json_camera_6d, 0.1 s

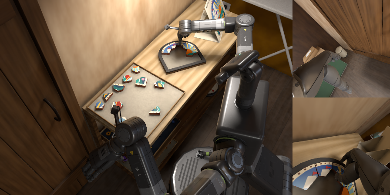R 212 -356 1685, 0 58 82, 13 -81 57, 26, tips 14 18 124, 15 75 126, 7 43 70, -10 41 62, -22 40 57. L -143 226 913, 2 57 82, 93 -31 19, 96, tips 15 12 123, 21 -106 124, 4 -106 125, -13 -107 122, -28 -104 102. Base. Camera 1240, -1 -57 -82
{"right": {"position": [0.212, -0.356, 1.685], "rotation": [-0.991, -0.112, 0.074, 0.134, -0.810, 0.571], "gripper": 0.026, "thumb": [0.014, 0.018, 0.124], "index": [0.015, 0.075, 0.126], "middle": [0.007, 0.043, 0.070], "ring": [-0.010, 0.041, 0.062], "little": [-0.022, 0.040, 0.057]}, "left": {"position": [-0.143, 0.226, 0.913], "rotation": [-0.361, -0.762, 0.537, 0.932, -0.306, 0.193], "gripper": 0.096, "thumb": [0.015, 0.012, 0.123], "index": [0.021, -0.106, 0.124], "middle": [0.004, -0.106, 0.125], "ring": [-0.013, -0.107, 0.122], "little": [-0.028, -0.104, 0.102]}, "base": [0.000, 0.000, 0.000]}

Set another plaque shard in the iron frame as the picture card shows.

{"right": {"position": [0.184, -0.340, 1.661], "rotation": [-0.999, -0.036, 0.025, 0.043, -0.817, 0.575], "gripper": 0.036, "thumb": [0.014, 0.011, 0.124], "index": [0.015, 0.082, 0.125], "middle": [0.007, 0.043, 0.074], "ring": [-0.010, 0.041, 0.064], "little": [-0.021, 0.040, 0.058]}, "left": {"position": [-0.143, 0.226, 0.913], "rotation": [-0.361, -0.762, 0.537, 0.932, -0.306, 0.192], "gripper": 0.096, "thumb": [0.015, 0.012, 0.123], "index": [0.021, -0.106, 0.124], "middle": [0.004, -0.106, 0.125], "ring": [-0.013, -0.107, 0.122], "little": [-0.028, -0.104, 0.102]}, "base": [0.000, 0.000, 0.000]}
